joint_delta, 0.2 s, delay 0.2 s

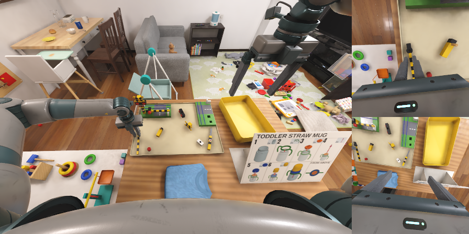R joints 120 57 -94 126 -64 97 -110, 444 -277 422, 0 0 -100, 0 -100 0, 128. L joints 74 48 -101 118 -111 75 -99, 488 233 47, 0 0 -100, 12 -99 0, 17. Torso joints 720. Camera 129 -2 697, 60 -1 -80, -2 -100 0

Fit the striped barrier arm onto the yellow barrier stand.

L485491485480482479499500
